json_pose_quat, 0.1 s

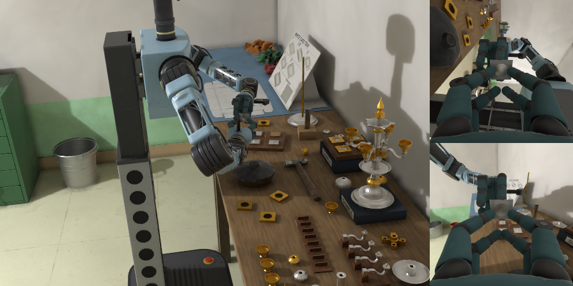R 297 -13 185, 34 94 0, 94 -34 0, 19, tips 19 -17 130, 19 18 130, -19 6 127, -19 -7 127. L 289 17 209, -34 -94 -10, -3 -10 99, 17, tips 18 17 130, 19 -17 130, -19 -9 128, -19 9 128. Base. Camera 8 -1685 967, 9 89 -45, 99 -14 -6
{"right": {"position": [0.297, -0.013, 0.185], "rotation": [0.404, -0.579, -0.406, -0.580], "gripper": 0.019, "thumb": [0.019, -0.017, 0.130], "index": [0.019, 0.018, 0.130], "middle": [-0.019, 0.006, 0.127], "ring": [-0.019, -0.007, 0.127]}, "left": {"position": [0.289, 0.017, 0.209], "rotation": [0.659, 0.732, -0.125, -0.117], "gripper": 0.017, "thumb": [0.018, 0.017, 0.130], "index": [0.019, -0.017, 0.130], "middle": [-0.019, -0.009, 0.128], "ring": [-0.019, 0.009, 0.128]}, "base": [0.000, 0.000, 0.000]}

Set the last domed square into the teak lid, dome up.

{"right": {"position": [0.297, -0.012, 0.185], "gripper": 0.004, "thumb": [0.019, -0.013, 0.129], "index": [0.019, 0.011, 0.127], "middle": [-0.019, 0.009, 0.128], "ring": [-0.019, -0.009, 0.128]}, "left": {"position": [0.288, 0.016, 0.209], "rotation": [0.659, 0.732, -0.126, -0.118], "gripper": 0.003, "thumb": [0.018, 0.009, 0.127], "index": [0.019, -0.005, 0.126], "middle": [-0.019, -0.006, 0.126], "ring": [-0.019, 0.005, 0.126]}}
